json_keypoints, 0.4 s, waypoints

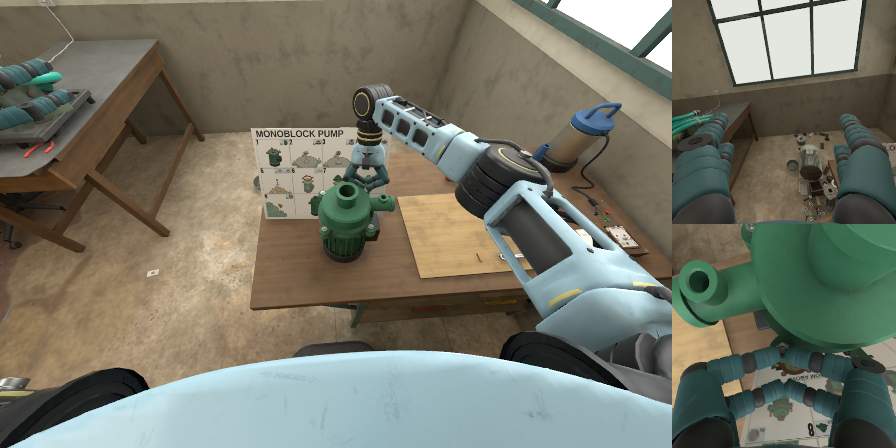R 538 -119 192, -30 2 -95, 23 97 -6, 4, tips 19 -11 109, 19 9 109, -19 6 110, -19 -7 109. L 477 427 527, 100 4 -7, 3 -99 -14, 112, tips 19 66 131, 19 -66 131, -19 -66 131, -19 66 131. Base. Camera 122 -3 675, 53 -4 -84, -8 -100 0
{"right": {"points": [574.0, -120.4, 306.2, 535.1, -129.9, 192.5, 540.6, -107.1, 191.1], "thumb": [18.6, -11.0, 109.1], "index": [18.6, 8.8, 108.9], "middle": [-18.6, 6.4, 109.5], "ring": [-18.6, -6.6, 109.2]}, "left": {"points": [357.4, 421.7, 535.6, 479.0, 361.5, 517.9, 475.0, 491.9, 536.1], "thumb": [18.6, 66.1, 131.0], "index": [18.6, -66.1, 131.0], "middle": [-18.6, -66.1, 131.0], "ring": [-18.6, 66.1, 131.0]}, "base": [0.0, 0.0, 0.000]}

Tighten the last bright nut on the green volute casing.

{"right": {"points": [568.1, -129.8, 307.2, 524.8, -135.3, 195.0, 539.2, -122.2, 190.6], "thumb": [18.6, 7.3, 92.0], "index": [18.6, -13.4, 83.6], "middle": [-18.6, -14.3, 85.2], "ring": [-18.6, 14.8, 84.6]}, "left": {"points": [357.6, 421.4, 535.7, 479.2, 361.1, 517.9, 475.2, 491.4, 536.3], "index": [18.6, -66.2, 131.0], "middle": [-18.6, -66.2, 131.0]}, "base": [0.2, 0.4, 0.000]}
